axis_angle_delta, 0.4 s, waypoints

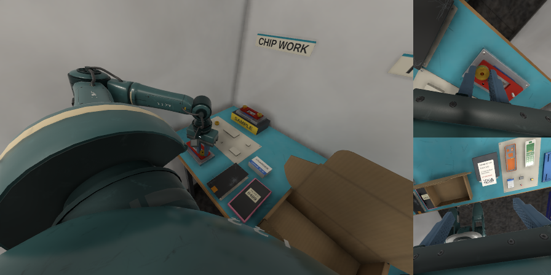R 372 -256 406, 0 0 -100, 0 -100 0, 110. L 300 371 62, -1 0 -100, -41 91 0, 25. Base. Head 52 44. Camera 80 65 502, 45 57 -69, 79 -62 0

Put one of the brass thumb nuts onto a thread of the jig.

right position: 0.0 0.0 0.0
left position: 0.6 0.3 -0.3; rotation: 0.60 -0.09 -0.79 0.2; gripper: 2.1
base: 0.0 0.0 0.0
head: -0.1 0.0
